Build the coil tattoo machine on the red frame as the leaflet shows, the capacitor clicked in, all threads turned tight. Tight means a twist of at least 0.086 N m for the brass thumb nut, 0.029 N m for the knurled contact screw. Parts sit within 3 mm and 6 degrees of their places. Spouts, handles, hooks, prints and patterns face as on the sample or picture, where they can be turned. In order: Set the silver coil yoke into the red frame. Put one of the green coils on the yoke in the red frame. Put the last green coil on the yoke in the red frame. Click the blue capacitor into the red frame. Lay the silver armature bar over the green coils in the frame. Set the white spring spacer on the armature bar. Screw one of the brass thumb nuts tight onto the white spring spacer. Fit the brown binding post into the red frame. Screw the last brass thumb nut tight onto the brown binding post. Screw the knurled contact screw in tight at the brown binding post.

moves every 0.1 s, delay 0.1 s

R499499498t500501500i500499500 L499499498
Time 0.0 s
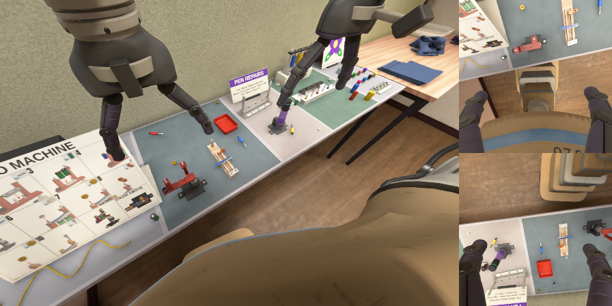C553 R542542321500600500408500462126t500426646i500574647e589474290 L473547292500600500592500538126t500575646i500426647e435475247

Rt500512500i500488500 L494499496
L486499493
Rt500510499i500490499 L474499488
Rt500507499i500490499 L463499483
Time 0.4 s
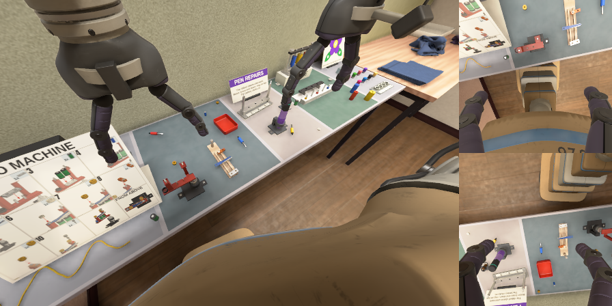C553 R542542321500600500408500462107t500438646i500561647e589474290 L468547290500600500592500538126t500575646i500426647e429475246

Rt500506500i500489500 L454499479
Rt500505500i500488500 L451499478
Rt500506500i500488500 L451499478
Rt500507500i500488500 L449499477
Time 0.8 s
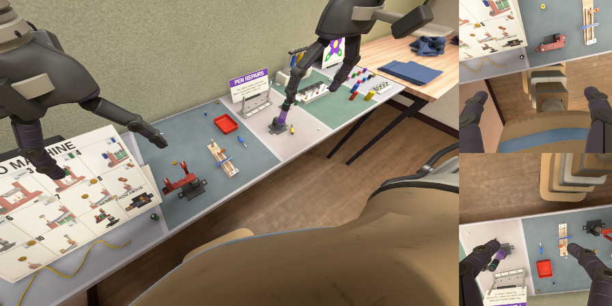C553 R542542321500600500408500462085t500446646i500547647e590474290 L448547282500600500592499538126t500575646i500426647e411474238

Rt500508500i500488500 L449499477e468499468
R500498499t500508500i500488500 L449499477e473498464
Rt500508500i500488500 L449498477e475501465
Rt500508500i500488500 L450498478e477505469
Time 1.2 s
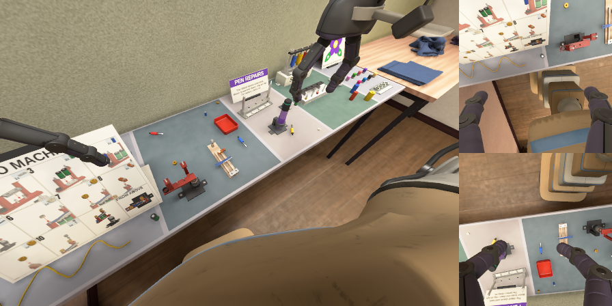C553 R542542321500600500408500462061t500456646i500533647e590474291 L428547273501600500592499538126t500575646i500426647e398475224

Rt500509500i500488500 L451499479
Rt500512500i500495500 L454499480
Rt500512500i500495500 L463499484
Rt500512500 L473498488
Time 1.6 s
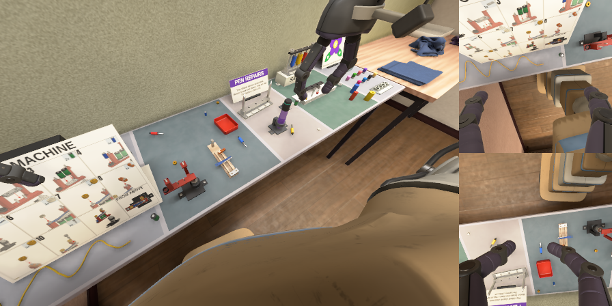C553 R542542321500600500408500462038t500469646i500523647e590474291 L409547265501600500592499538126t500575646i500426647e389478213

Rt500501500 L485498493
Rt500508497i500484495
Rt500505500i500499500
Rt500509498i500490496
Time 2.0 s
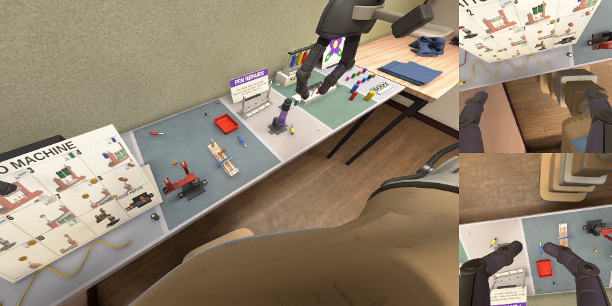C553 R542542321500600500408500462019t500478645i500514645e590474291 L405547264500600500592500538126t500575646i500426647e388479211

Rt500501501i500507502
Rt500499501i500506502
hold
R501498497 L501498498
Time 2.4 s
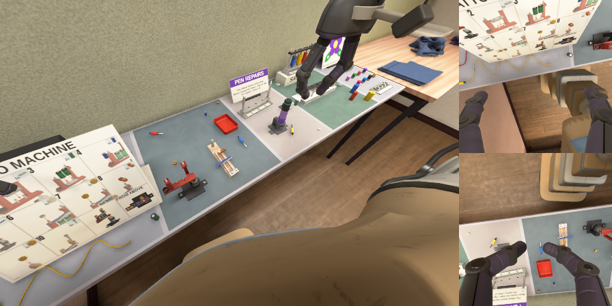C553 R542542321500600500408500462024t500479646i500519646e590474291 L405547264500600500592500538126t500575646i500426647e389479211

hold
L501498498
hold
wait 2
R502498500501501501500
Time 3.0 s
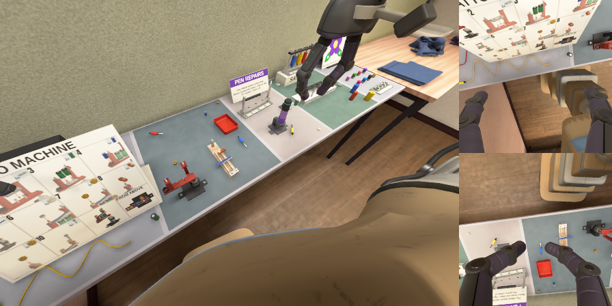C553 R542542321500600500408500462025t500479646i500520647e590474290 L405547263500600500592500538126t500575646i500426647e389479211

R507496502501502503500
R514495506501503505500e515504494
R520494509502504508500e523507490
R525494511503505510500e531511487
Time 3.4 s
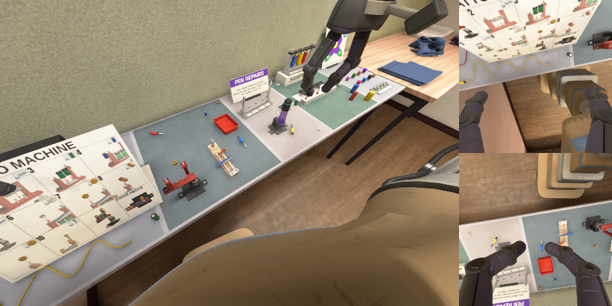C553 R547540323493600502406494465025t500479646i500520647e596476288 L405547263500600500592500538126t500575646i500426647e389479211

R530495511503506513500e537518486
R532498511503506516500e542525485
R532503511502505518500e544533485
R529509510502503521500e545541488
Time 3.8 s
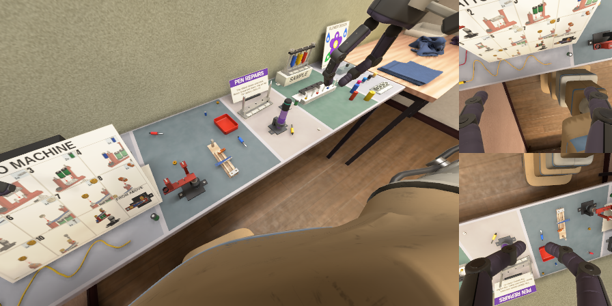C553 R558540328471596506408474472025t500479646i500520647e613486282 L405547263500600500592500538126t500575646i500426647e388479211

R523516509502500522500e542550492 L500499499
R512522508501497523500e536556499
R498526508501493523500e528561508
R483528506501489522500e518561517
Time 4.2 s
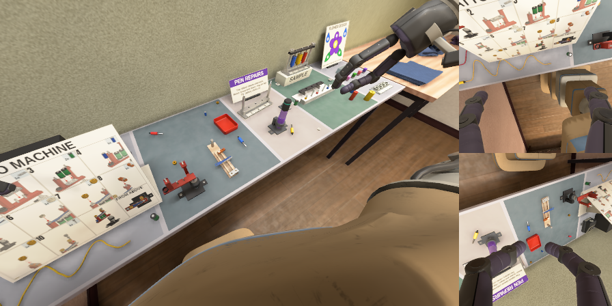C553 R563548333441581506422446468025t500479646i500520647e628509281 L405546264500600500592500538126t500575646i500426647e388479211

R468528504502484522500e509563526
R455525501503481520500e498558535
R444520497505478517500e486551541
R438514491506476514500e477539544
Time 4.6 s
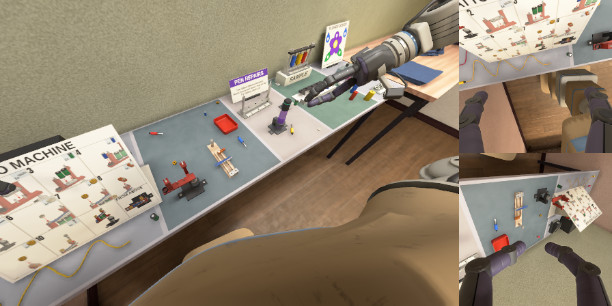C553 R545559333421560490452428449025t500479646i500520647e628533294 L405546263500600500592500538126t500575646i500426647e388479211

R437509486508475510500e469527545
R437506481509474507500e463516547
R443504479510475505500e461506542
R449503477511476503500e461497536
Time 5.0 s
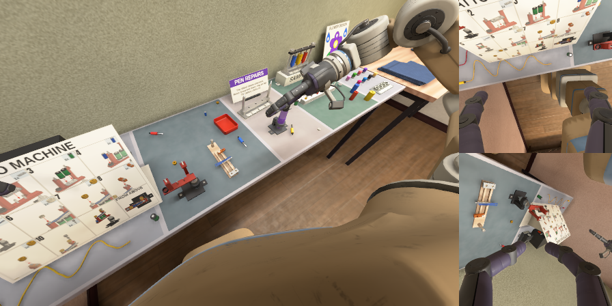C553 R521562326422554467483432429025t500479646i500520647e614540312 L405546263500600500592500538126t500575646i500426647e388479211

R458502477511479501500e463492531
R467502478510482499500e466489525
R474503481509486499500e473489518
R481503485507489499500e479489513
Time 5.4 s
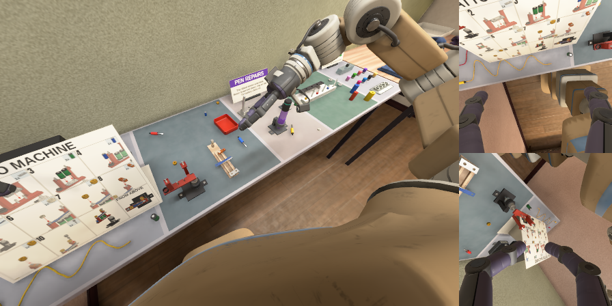C553 R506564318433559456503443418025t500479646i500520647e601537322 L405547263500600500592500538126t500575646i500426647e389479211

R488502489505492499500e485490509
R495500494503496499500e491495506
Re496499502
R500499499
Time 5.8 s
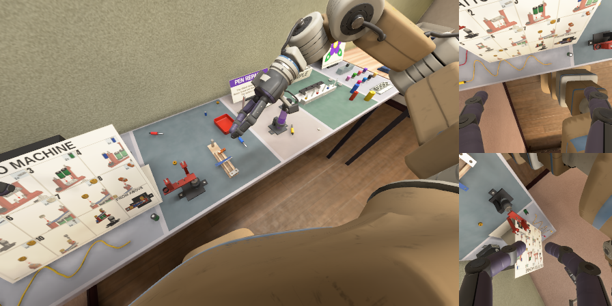C553 R503565315437563454509447416025t500479646i500520647e597534325 L405547263500600500592500538126t500575646i500426647e389479211

hold
hold
R500500500505498498500
R500503501510495496500
R499506502517491492500e481473506
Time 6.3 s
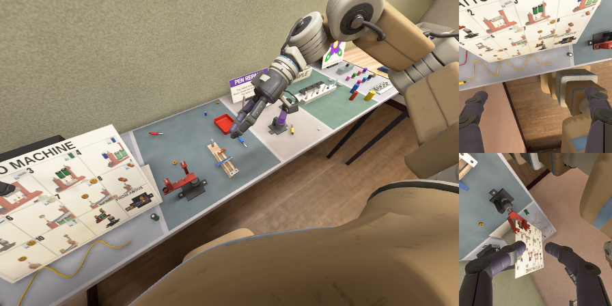C553 R503565315439566455510450414025t500479646i500520647e594532326 L405546263500600500592500538126t500575646i500426647e388479211

R499509503522488489500e476461505
R499511504525485486500e469453503
R499512504525482484500e462450500
R498513505525481483500e456448495
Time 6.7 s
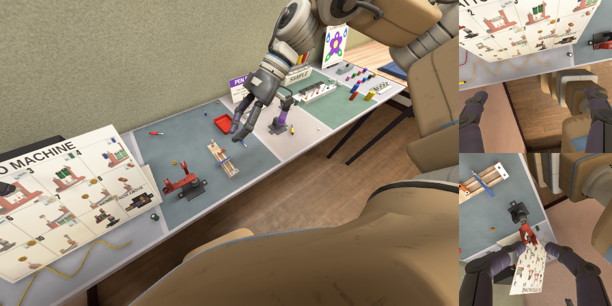C553 R503570318458585469521476405025t500479646i500520647e583515327 L405547263500600500592500538126t500575646i500426647e389479211

R498513505523480482500e452450489
R499513504521481482500e448456485
R500511504518482483500e450466484
R500508503513486486500e458478487
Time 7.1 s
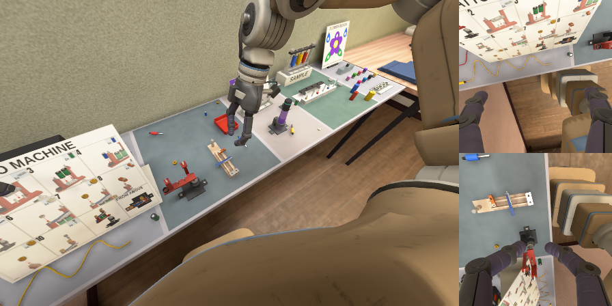C553 R503576320487599490544497410025t500479646i500520647e564497322 L405547263500600500592500538126t500575646i500426647e389479211

R500506502509491490500e470487489
R501502500504495495500e484493493
hold
R502499499
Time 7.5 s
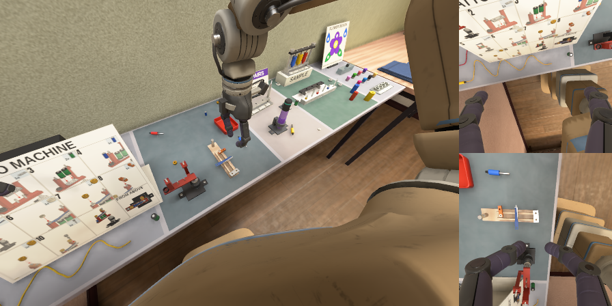C553 R503578322500600500554500416025t500479646i500520647e556493318 L405547263500600500592500538126t500575646i500426647e389479211

hold
hold
hold
R501508499
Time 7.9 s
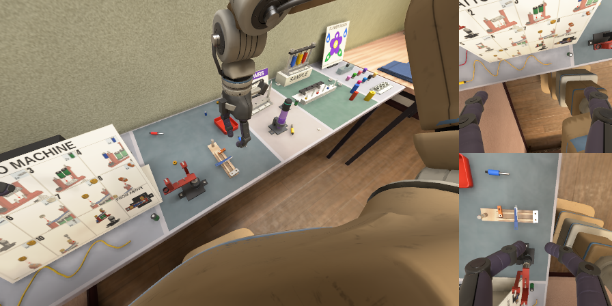C553 R503579322500600500554500416025t500479646i500520647e556493319 L405547263500600500592500538126t500575646i500426647e389479211

R502519499501499500500
R503534500501498500500
R502544500500498501500
R502548499500498501500
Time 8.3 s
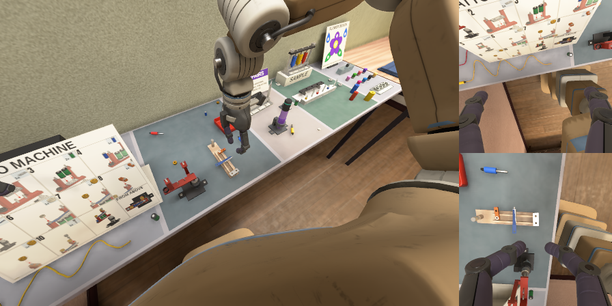C553 R504592322500600500556500417025t500479646i500520647e554501323 L405547263500600500592500538126t500575646i500426647e389479211

R501546499
R501546499
R501542499e489527508
R501534499
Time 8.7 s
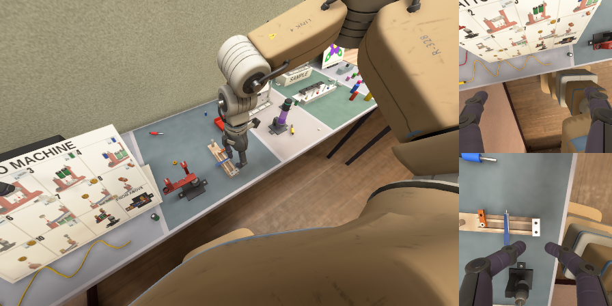C553 R504611322500600500557500418025t500479646i500520647e550513327 L405547263500600500592500538126t500575646i500426647e389479211

R501523499
R501512499
hold
hold
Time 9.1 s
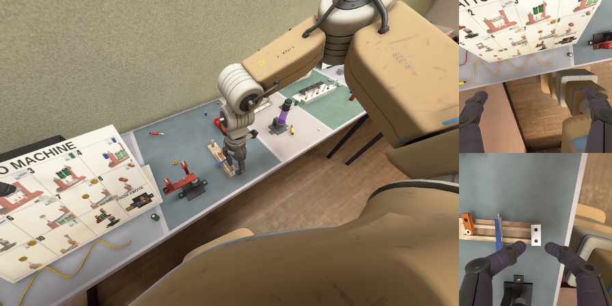C553 R504618322500600500557500418025t500479646i500520647e548517329 L405547263500600500592500538126t500575646i500426647e389479211

R501499499
R501500499
R502504499
R502509499
R502515500
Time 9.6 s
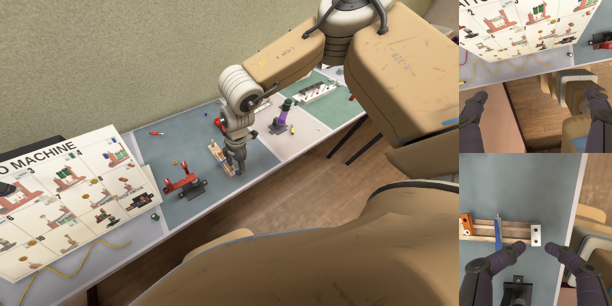C553 R504619322500600500557500418025t500479646i500520647e548519329 L405547263500600500592500538126t500575646i500426647e389479211

R501519500
R501517499
R501511499500500500500
R501505499
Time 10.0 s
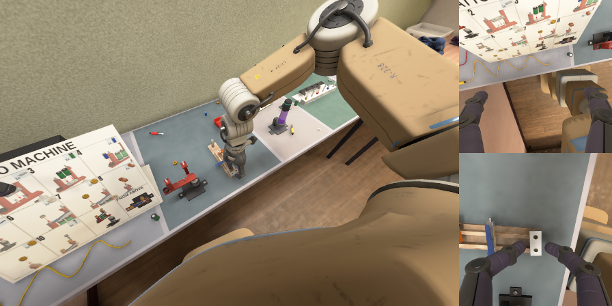C553 R504626322500600500557500418025t500479646i500520647e547524329 L405547263500600500592500538126t500575646i500426647e389479211

hold
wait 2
R501499500
Rt500505500i500495500
hold
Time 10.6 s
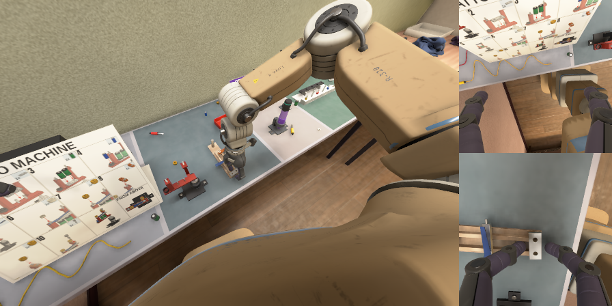C553 R504627322500600500557500418024t500479646i500520647e547525330 L405547263500600500592500538126t500575646i500426647e389479211

Rt500505500i500495500
Rt500505500i500495500
Rt500505500i500494500
Rt500504499i500494498
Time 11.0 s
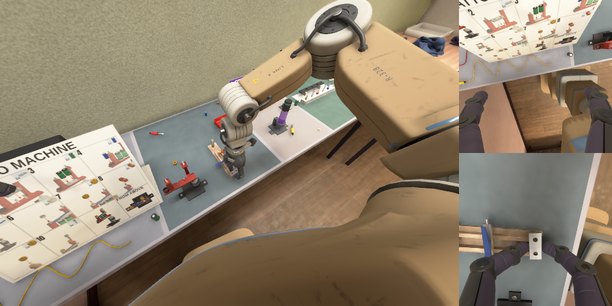C553 R504627322500600500557500418014t500484647i500515647e547525330 L405547263500600500592500538126t500575646i500426647e389479211

Rt500511495i500482492
Rt500516492i500477488
Rt500510496i500486494
Rt500509496i500487494
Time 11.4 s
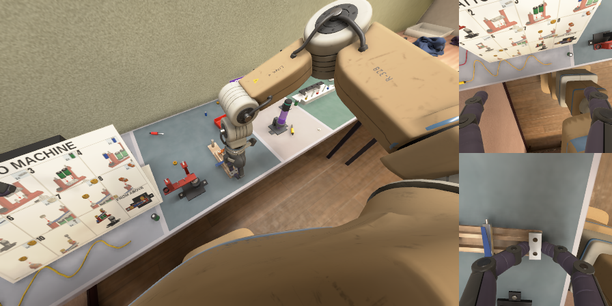C553 R504627322500600500557500418011t500485646i500513646e547525330 L405547263500600500592500538126t500575646i500426647e389479211

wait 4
R502499500
hold
hold
hold
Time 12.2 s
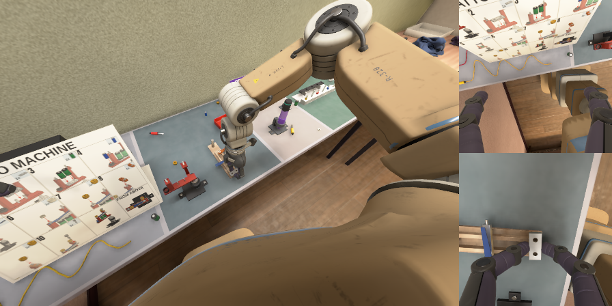C553 R504627322500600500557500418012t500485646i500514646e547525330 L405547263500600500592500538126t500575646i500426647e389479211

R502491500
R502482500
R501470499
R500460498
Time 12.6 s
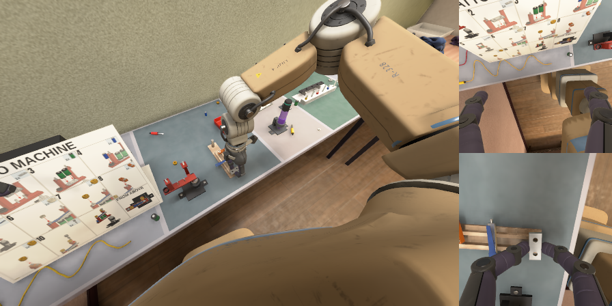C553 R504621322500600500557500418012t500485646i500514646e549520329 L405547263500600500592500538126t500575646i500426647e389479211

R500453499t500510496i500485494e507467492
R501451500500501499500t500513495i500482492e508465490
R502450502500506499500t500515493i500479490e510468489
R503451507500511500500t500517492i500476488e512473490
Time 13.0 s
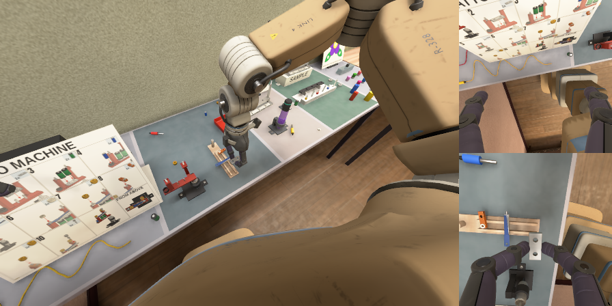C553 R504601323500600501554501416011t500486646i500514646e553506325 L405547263500600500592500538126t500575646i500426647e389479211

R507457518499516500500t500518491i500473486e515479492
R512464528499519500500t500520490i500471484
R514474534500518500500
R514480535500515500500
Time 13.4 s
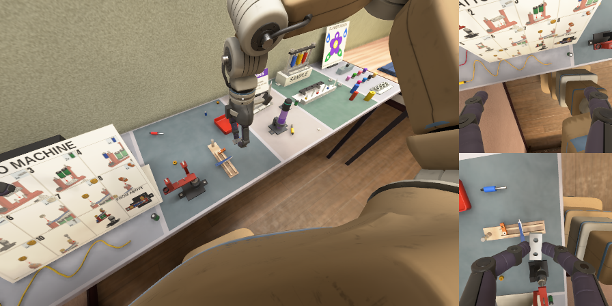C553 R508586333500600500532500405011t500486645i500514646e559499323 L405547263500600500592500538126t500575646i500426647e389479211

R512487527500511499500t500517492i500474487
R507491517501507499500t500511496i500483493
R504495508501504500500t500508497i500487495
hold
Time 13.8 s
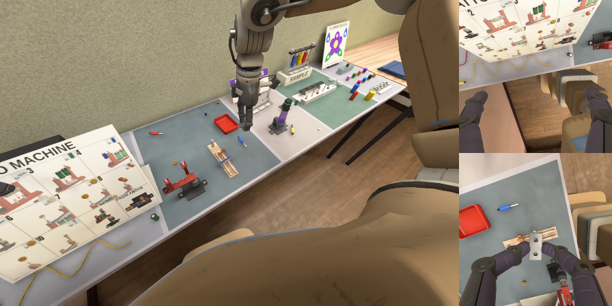C553 R511582341500600500521500402012t500485646i500514646e561498322 L405547263500600500592500538126t500575646i500426647e389479211

R501499499
hold
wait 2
B498502504
B492509516
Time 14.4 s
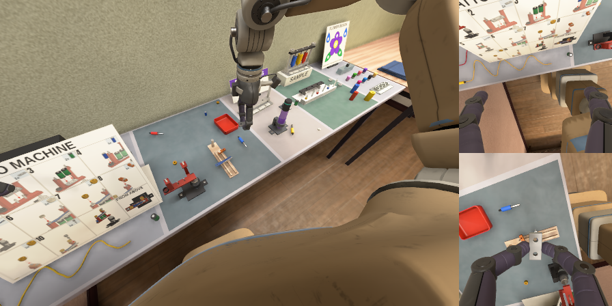C553 R511583341500600500521500402012t500485646i500514646e560498322 L405547263500600500592500538126t500575646i500426647e389479210

B483519534
B474528550
B466534562
B463536567
